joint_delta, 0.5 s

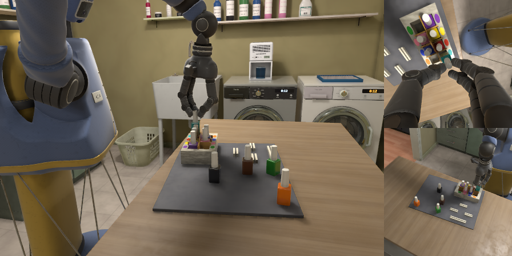R joints -23 138 37 130 -59 41 20, 538 -271 133, -11 8 -99, -82 56 13, 5, tips 0 -14 176, 15 15 178, -15 11 177. Torso joints 488. Base. Camera 506 -1176 348, 1 96 -29, 100 -2 -3

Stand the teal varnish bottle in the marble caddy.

R496502493491497504482495t500504498i500494498m500500500 B500500500
